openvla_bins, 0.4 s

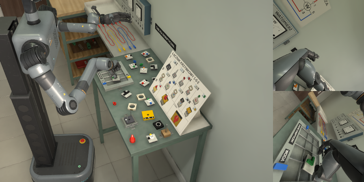R -130 -112 1963, 38 62 69, 1 -74 67, 21, tips 17 20 107, 26 72 109, 6 44 75, -13 40 67. L -93 -442 1871, 55 45 -70, -83 42 -38, 96, tips 17 13 122, 29 -106 123, 6 -107 125, -18 -107 121. Camera 1292, -1 -74 -67

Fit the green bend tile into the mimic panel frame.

128 137 137 125 130 128 56 128 128 128 128 128 128 128 128 128 128 128 128 128 128 128 128 128 128 255 128 128 128 128 128 128 128 128 128 128 128 128
